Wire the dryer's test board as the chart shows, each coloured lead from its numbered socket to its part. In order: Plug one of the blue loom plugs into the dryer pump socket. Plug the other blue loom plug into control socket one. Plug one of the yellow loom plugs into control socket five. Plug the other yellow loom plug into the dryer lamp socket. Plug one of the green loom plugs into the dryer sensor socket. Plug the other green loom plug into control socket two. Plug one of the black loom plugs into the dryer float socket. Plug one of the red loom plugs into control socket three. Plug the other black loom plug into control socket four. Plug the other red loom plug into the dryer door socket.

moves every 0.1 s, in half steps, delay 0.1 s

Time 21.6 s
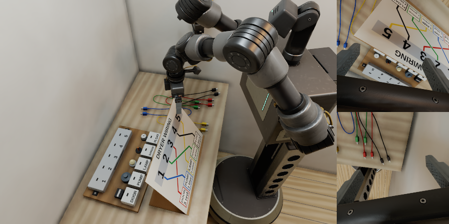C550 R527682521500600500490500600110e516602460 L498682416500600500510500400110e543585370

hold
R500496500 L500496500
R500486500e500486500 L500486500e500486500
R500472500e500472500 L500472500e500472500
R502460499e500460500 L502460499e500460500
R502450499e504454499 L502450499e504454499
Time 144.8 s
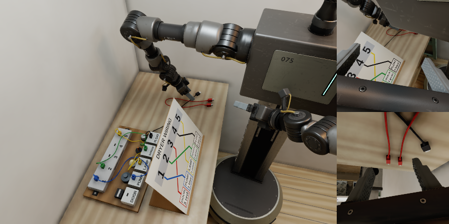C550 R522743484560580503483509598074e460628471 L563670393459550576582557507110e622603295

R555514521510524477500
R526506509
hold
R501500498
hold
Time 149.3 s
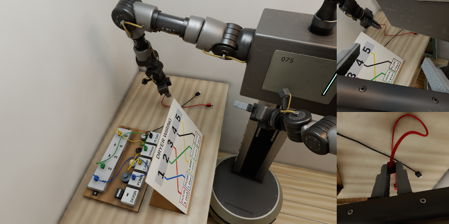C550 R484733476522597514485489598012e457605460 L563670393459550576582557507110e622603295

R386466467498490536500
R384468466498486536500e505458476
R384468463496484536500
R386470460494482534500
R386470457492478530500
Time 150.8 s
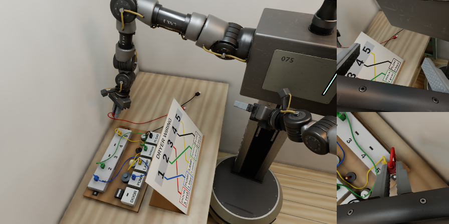C550 R421721433460589477435491575012e458597457 L563670393459550576582557507110e622603295

R519532389492462501500e489558506
R512534394491462498500
R496536407493462496500
R480538422495462496500
R458542445500466494500
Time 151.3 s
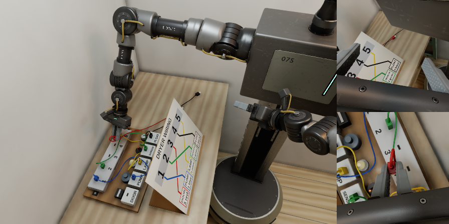C550 R423731403474586457411496546012e456614461 L563670393459550576582557507110e622603295

R444544464500474494500
R451546477500484494500
R472544484500492497500
R488526490
hold
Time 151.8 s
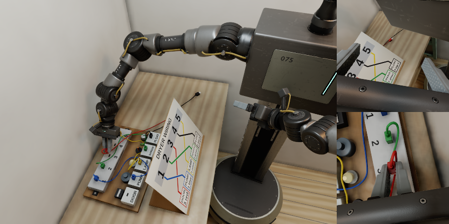C550 R412742395486587452405501530012e460646465 L562670393459550576582557507110e622603295

R502500501502500501500
hold
hold
hold
R494472498
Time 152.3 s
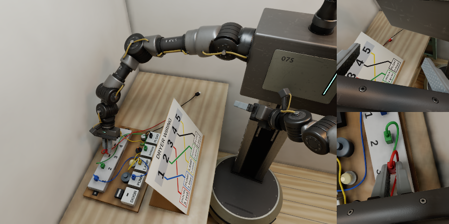C550 R412743395485587453405500530012e460648464 L563670393459550576582557507110e622603295

R491440495
R494414492
R506412490503498500500
R538434483
R575472478
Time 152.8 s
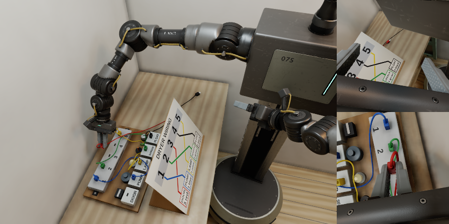C550 R412726393485588454404499530012e458633465 L563670393459550576582557507110e622603295

R593508475
R586536480498500499500
R562568490
R533588499
R508590507
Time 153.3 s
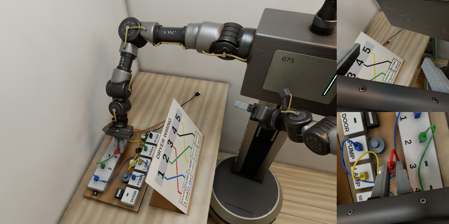C550 R431734388486588454404500529012e457630465 L563670393459550576582557507110e622603295

R491576511
R467534514
R450496515
R440482517
R440488517
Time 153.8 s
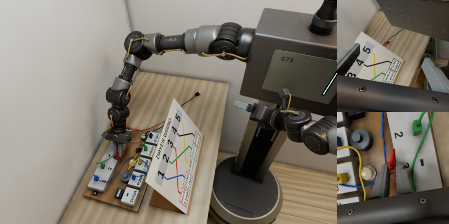C550 R424744392486588454404500529012e461646466 L563670393459550576582557507110e622603295

R443494517
R449496514
R469498508
hold
R502498501
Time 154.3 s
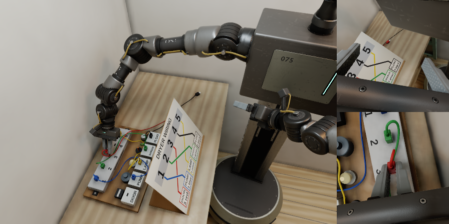C550 R412743395486588454404500529012e460648463 L562670393459550576582557507110e622603295

hold
hold
hold
R494510495
R488516490
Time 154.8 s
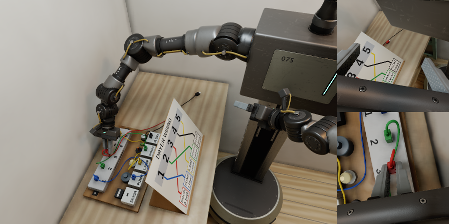C550 R412743395486588454404500529012e460648464 L563670393459550576582557507110e622603295

R492516488
R501510490
R513506491
R526502491
R533498492
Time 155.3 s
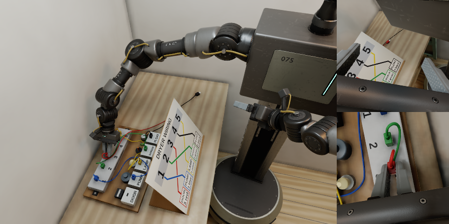C550 R412747392486588454404500529012e461652461 L563670393459550576582557507110e622603295

R531498492
R510496501
R490494512
R476492516
R476490516
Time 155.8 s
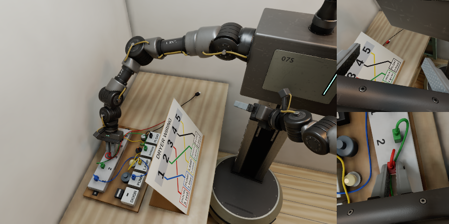C550 R416746392486588454404500529012e461650463 L563670393459550576582557507110e622603295

R484492513
R492494506
R497498503
hold
hold
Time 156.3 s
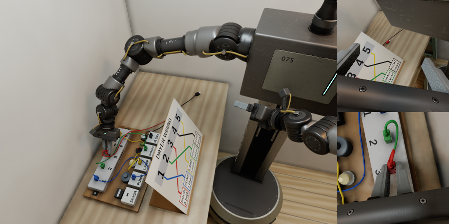C550 R412744395486588454404500529012e460649463 L563670393459550576582557507110e622603295

hold
R500504500
R500508503
R500512503
R500514500
R503510497
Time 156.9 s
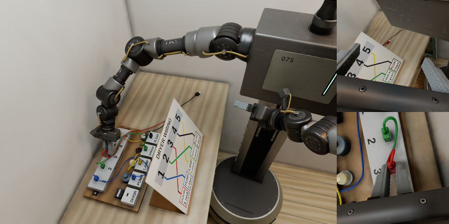C550 R412746395486588454404500529012e461650463 L563670393459550576582557507110e622603295

R504506498
R503504497
R500504494
R500504494494500500500
R498504496487502502500
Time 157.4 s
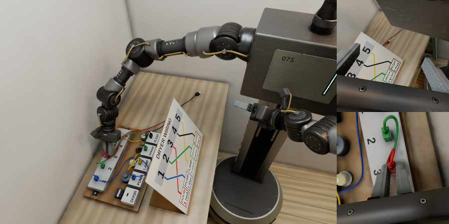C550 R412747394486587454404500529012e461652462 L563670393459550576582557507110e622603295

R500504500482500506500
R502504501481500507500
R502506501485500505500
R502508501
R502508501497500500500
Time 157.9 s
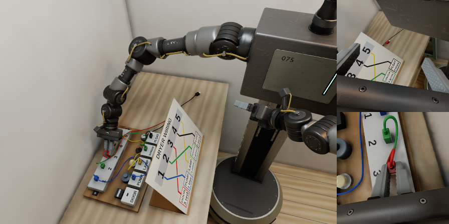C550 R412748395481579442405499530012e463653467 L563670393459550576582557507110e622603295

R500506503
hold
R502504501
hold
R500510500
R500518500
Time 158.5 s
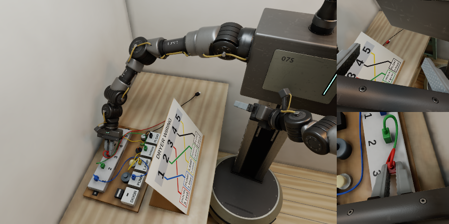C550 R412748395481578441405499530012e464654467 L563670393459550576582557507110e622603295

R500522500
R500526500
R500526500
hold
R502512501
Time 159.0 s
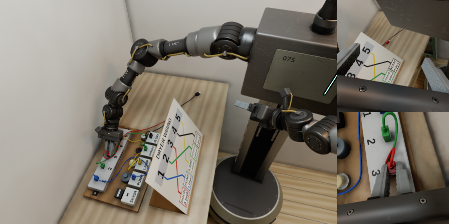C550 R412750395481578440405499530012e465656467 L564670393459550576582557507110e622603295

R500504500
R500498500
R500494500
hold
hold
